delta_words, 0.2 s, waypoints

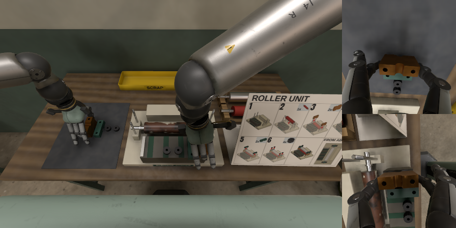R 110 457 196, 27 96 0, 0 0 -100, 73, tips 0 -48 146, 23 77 145, 0 43 147, -23 78 145. L -371 547 316, -1 100 0, 0 0 100, 72, tips 0 47 145, 23 -84 143, 0 -44 146, -23 -78 145. Base. Head 0 55. Camera 559, 0 82 57, 100 0 0

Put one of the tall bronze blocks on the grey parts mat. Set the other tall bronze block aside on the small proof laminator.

R down 1 tipaway 0 open 18t500480502i500497501m500515503r500497502 L right 1 up 1 tipaway 0 close 14t500455487i500495496m500561472r500499500 B500500500
